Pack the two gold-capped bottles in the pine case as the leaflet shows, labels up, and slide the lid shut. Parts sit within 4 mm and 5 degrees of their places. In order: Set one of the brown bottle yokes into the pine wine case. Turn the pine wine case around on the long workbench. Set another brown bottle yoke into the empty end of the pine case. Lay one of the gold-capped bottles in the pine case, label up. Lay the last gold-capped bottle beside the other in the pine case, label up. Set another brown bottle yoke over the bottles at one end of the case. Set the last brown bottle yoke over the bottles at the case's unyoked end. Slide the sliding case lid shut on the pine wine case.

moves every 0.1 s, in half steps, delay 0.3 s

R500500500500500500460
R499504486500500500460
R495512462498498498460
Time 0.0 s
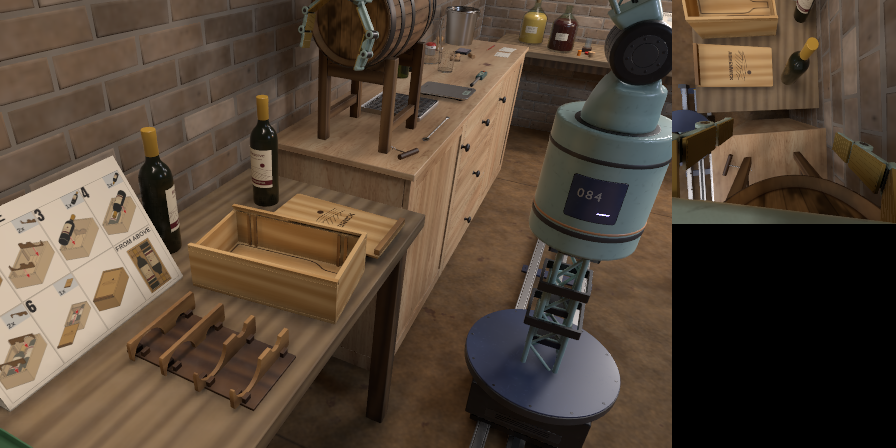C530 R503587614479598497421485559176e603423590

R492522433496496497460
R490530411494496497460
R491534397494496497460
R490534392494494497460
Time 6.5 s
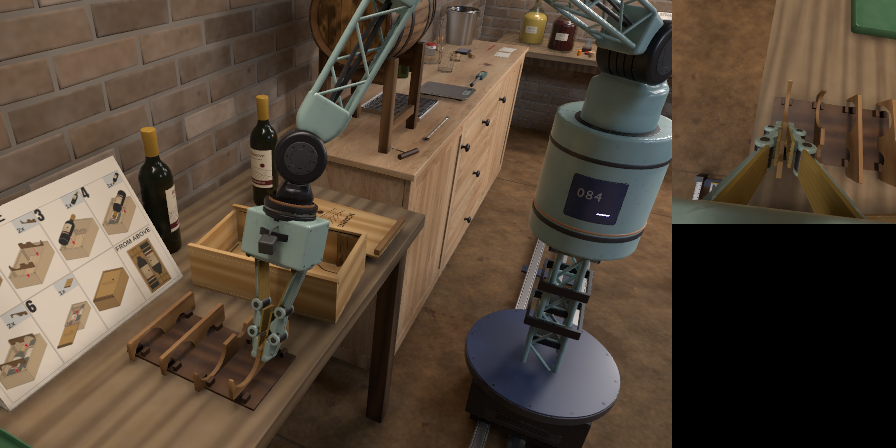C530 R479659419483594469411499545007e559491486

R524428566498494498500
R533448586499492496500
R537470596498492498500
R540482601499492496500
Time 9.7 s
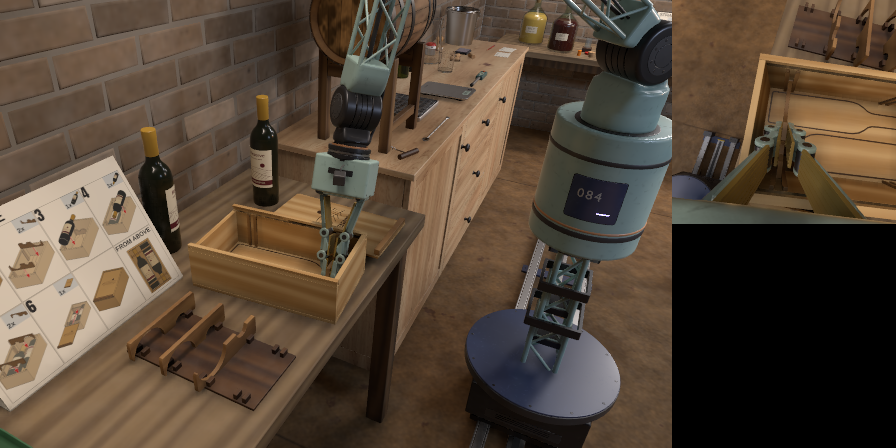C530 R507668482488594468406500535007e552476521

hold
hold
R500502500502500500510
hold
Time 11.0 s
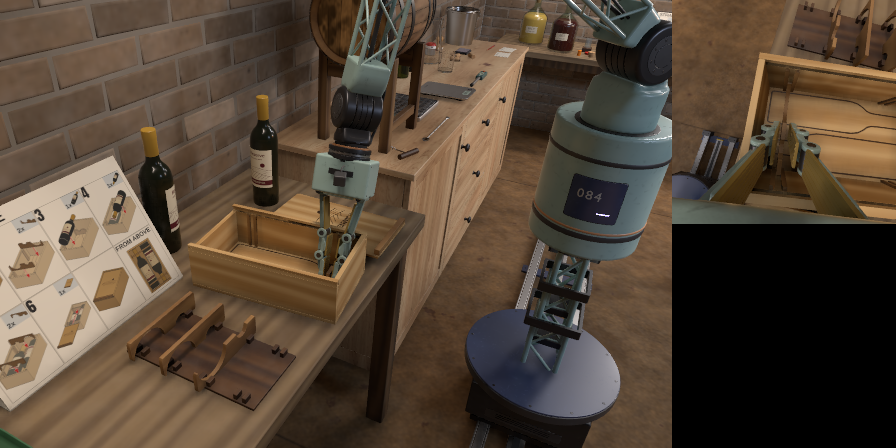C530 R507662482487594468406499535018e556469522

R483452525505464505500
R478472530507452507500
R475488534508442510500
R471496537512438510500
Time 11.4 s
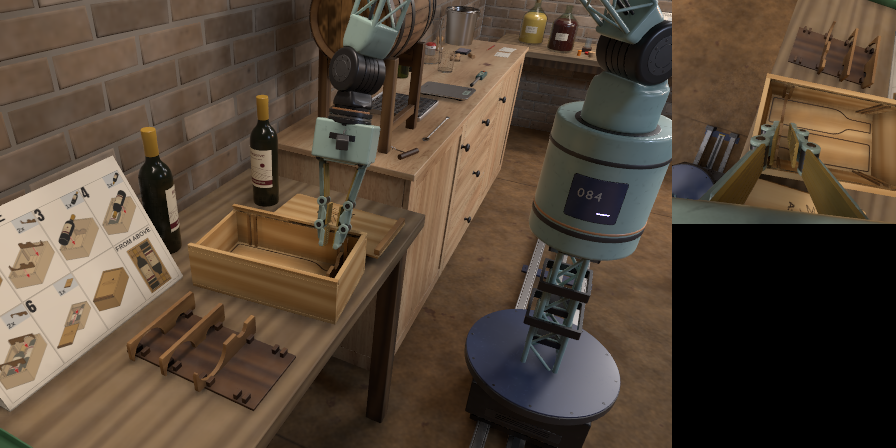C530 R506644485489594469403496523018e564457527

R472500540514438511500
R473502538514438511500
R473500538517438509500
R471500537519438510500
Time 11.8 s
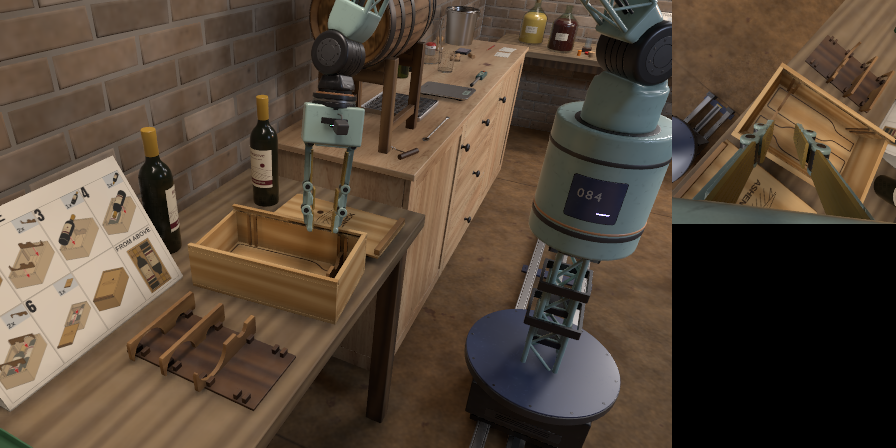C530 R500641493495596472403489480041e561458532

R471500535519440508500
R473500536521440508500
R475500534521442506500
R478502530521446506500
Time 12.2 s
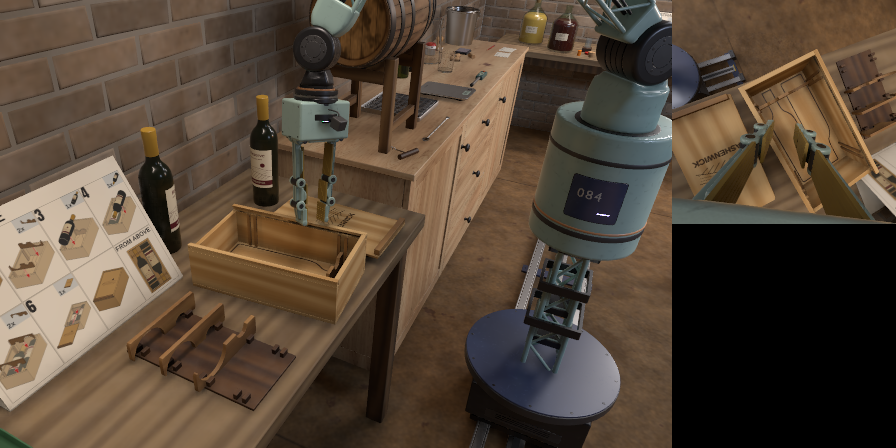C530 R494641501500598482424488436041e559461532

R481502525518458503500
R487500516514472503500
R495500507507486503500
R498500500504496503500
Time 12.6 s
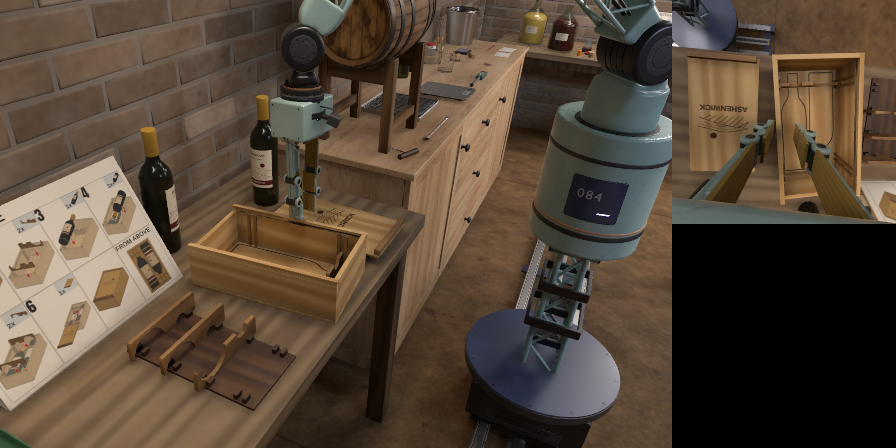C530 R489642508501600495457496410041e558464530

hold
hold
hold
hold
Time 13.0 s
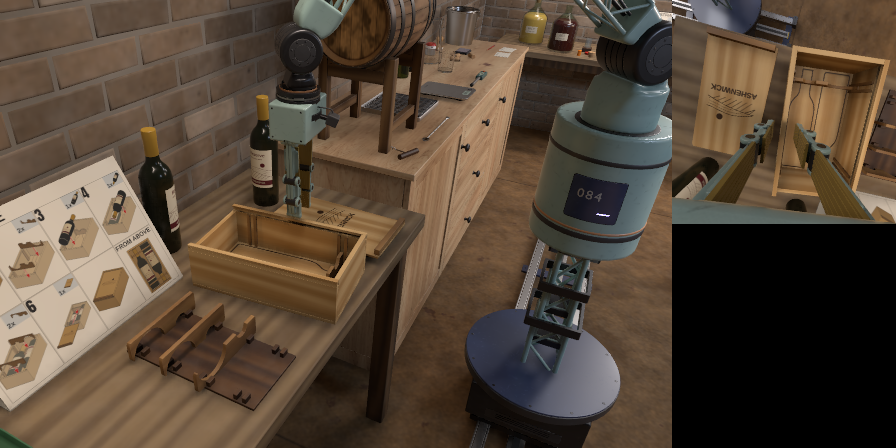C530 R488641510500600500466500406041e558464529

R502522500
R502546500
R500568500
R500574500
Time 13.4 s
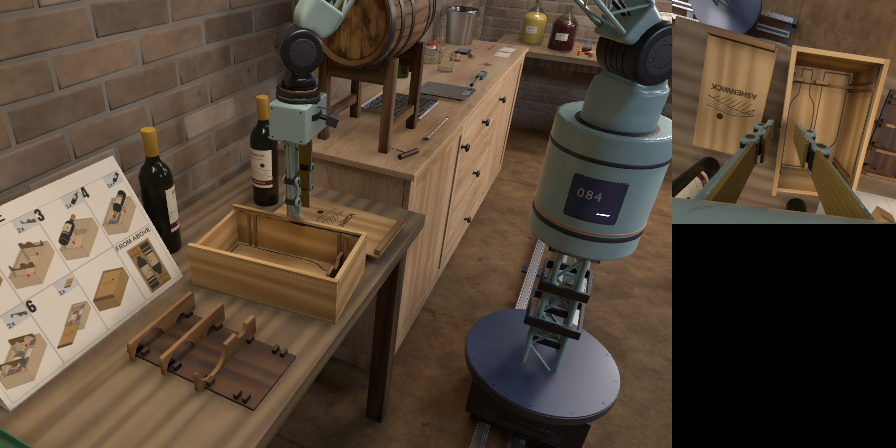C530 R488643510500600500465500406041e557465529

R500572500
R500564500
R500550500
R500538498
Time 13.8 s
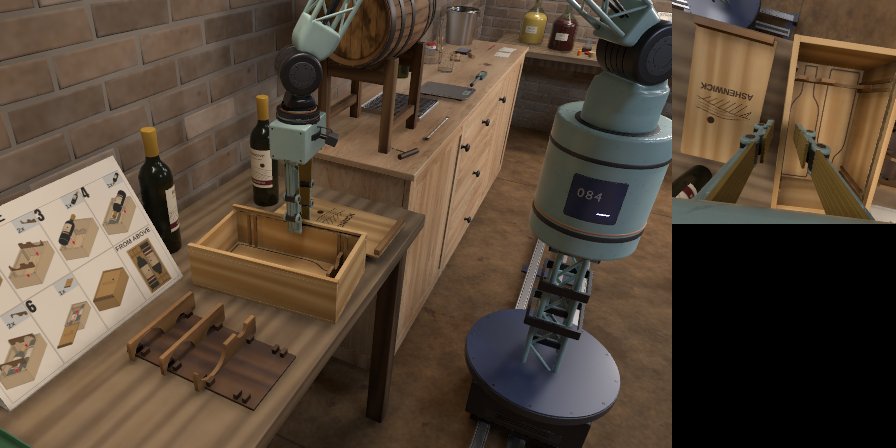C530 R488656510501600500465500406041e550475527

R500522500
R500506500
hold
R500498500500500500460
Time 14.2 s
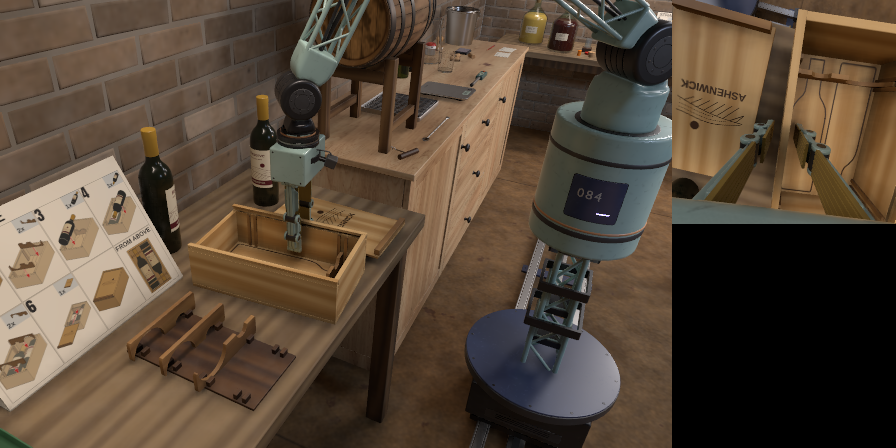C530 R488666510501600500465500406041e547481526

hold
R500500500
hold
hold
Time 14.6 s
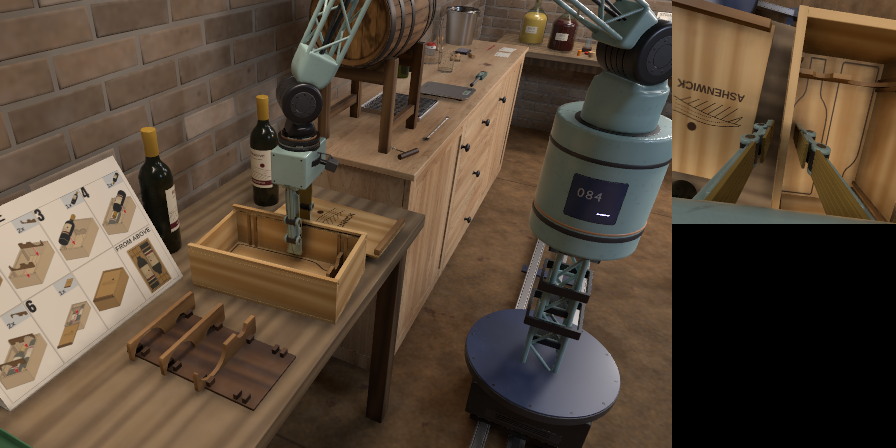C530 R488666510500600500465500406041e547481526

hold
hold
hold
hold
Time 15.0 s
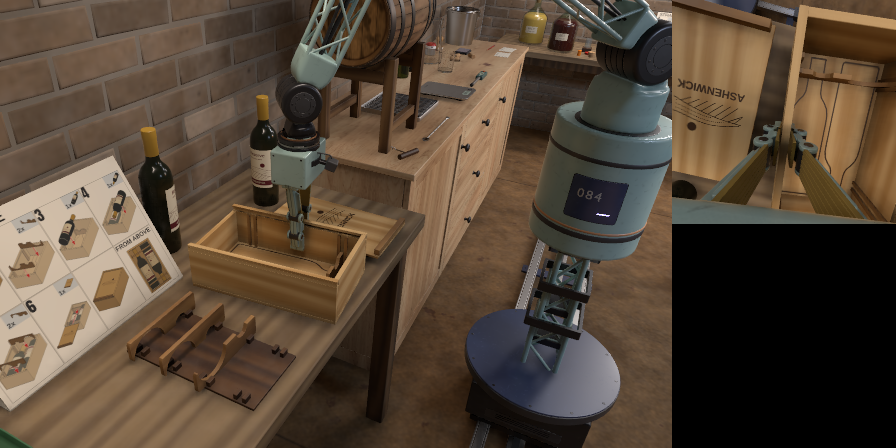C530 R488666510500600500465500406010e547481526

hold
R500486500
R500470500
R500460500
R498464498
R500476498
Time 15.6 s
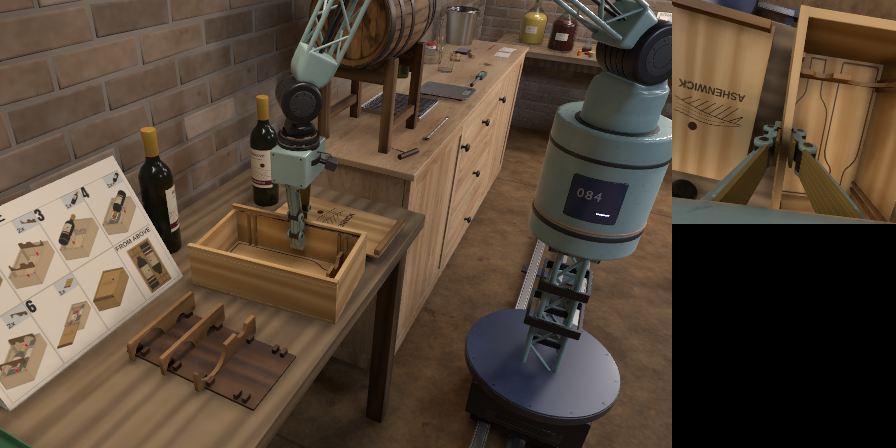C530 R488663510501600502465502406010e548479526

R500482500
hold
R500492500493500503500
hold
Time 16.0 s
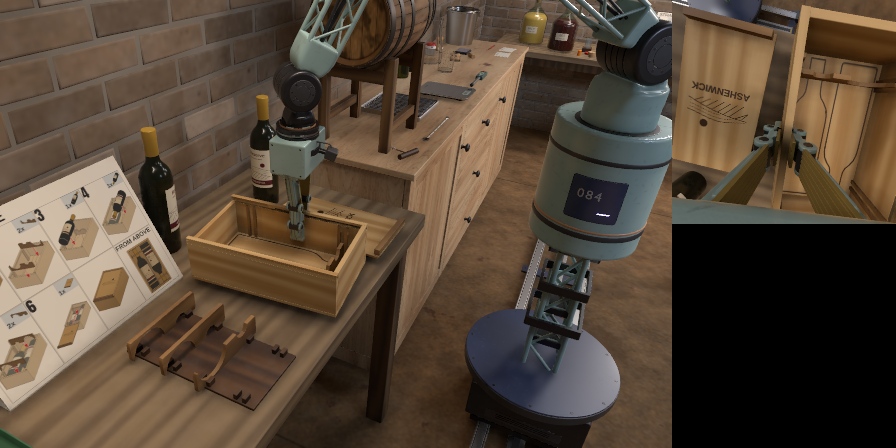C530 R488659510501600502465502406010e550476526

R500494500493500503500
hold
R500496498494500501500
hold
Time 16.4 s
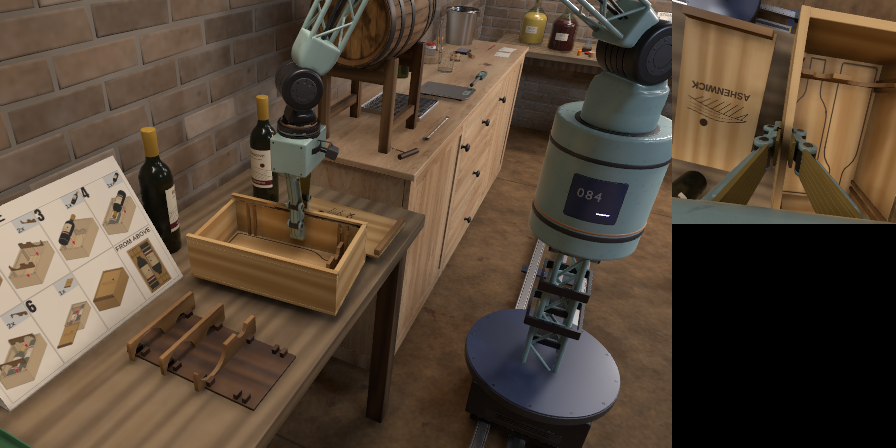C530 R488659510500600501465501406010e550475526

hold
R500470500
R500446500
R496428501493494503500
